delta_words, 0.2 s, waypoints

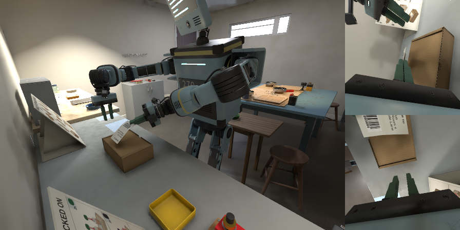R -343 290 754, 6 100 -8, -75 -1 -66, 22. L -198 291 674, -93 33 -16, 29 92 26, 0. Base. Camera 455, -1 36 93, 100 4 0

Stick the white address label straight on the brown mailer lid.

R right 0 L left 5 down 19 away 2 tipnear 1 tipleft 2 close 1 B500500500
